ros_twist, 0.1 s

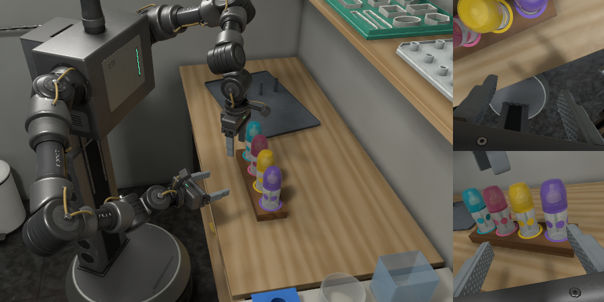R 478 -126 966, 54 82 -20, 84 -55 -1, 88. L 506 -23 1045, 1 0 -100, -9 -100 0, 72. Base. Camera 854 -1061 1855, -27 75 -61, 94 35 1

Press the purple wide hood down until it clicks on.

right_twist: {linear: {x: 0.000, y: 0.000, z: 0.000}, angular: {x: 0.00, y: 0.00, z: 0.00}}
right_gripper: {position: 0.088}
left_twist: {linear: {x: -0.072, y: -0.009, z: 0.018}, angular: {x: 0.00, y: 0.00, z: 0.00}}
left_gripper: {position: 0.072}
cmd_vel: {linear: {x: 0.000, y: 0.000}, angular: {z: 0.00}}
